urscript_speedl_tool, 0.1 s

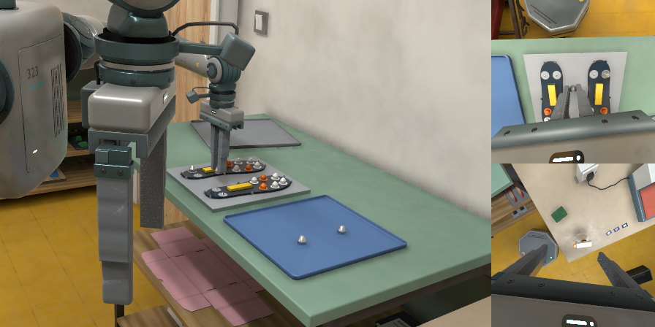R -86 274 471, 0 100 0, -5 0 -100, 128. L -34 534 1369, 1 100 0, -63 1 78, 17. Base. Camera 595, 2 36 93, 100 -7 0

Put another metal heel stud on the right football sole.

speedl(in_tool([0.000, 0.000, 0.000, 0.00, 0.00, 0.00]), a=5) # right
rq_move(0) # right
speedl(in_tool([0.029, 0.180, 0.023, 0.00, 0.01, -0.70]), a=5) # left
rq_move(255) # left
set_base([0.000, 0.000, 0.00])
